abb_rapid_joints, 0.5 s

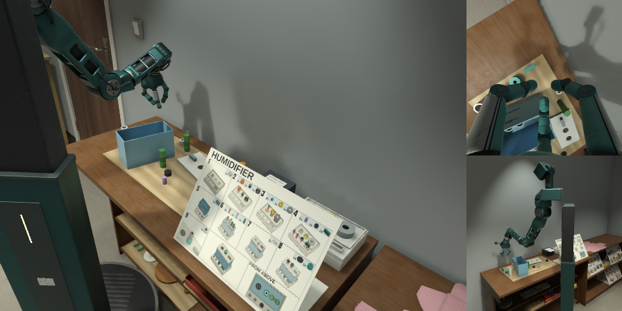R joints 35 28 81 40 -106 77, 519 -219 182, 23 -13 -96, -26 -96 7, 28, tips 0 -23 152, 19 11 152, -19 11 152. Torso joints 789. Base. Camera -820 -513 752, 85 -3 -52, 0 -100 5
MoveAbsJ [35.0,27.7,81.2,40.4,-105.7,76.7], vmax, fine, tool0;
g_MoveTo 28.3;
Set_thumb [0.0,-22.7,152.0];
Set_index [19.3,11.2,152.0];
Set_middle [-19.3,11.1,152.3];
Set_torso [788.9];
Set_base [0.0,0.0,0.0];

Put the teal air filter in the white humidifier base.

MoveAbsJ [30.7,27.8,61.4,38.6,-77.4,96.0], vmax, fine, tool0;
g_MoveTo 28.7;
Set_thumb [0.0,-22.9,152.0];
Set_index [18.9,10.8,151.9];
Set_middle [-18.9,11.0,152.2];
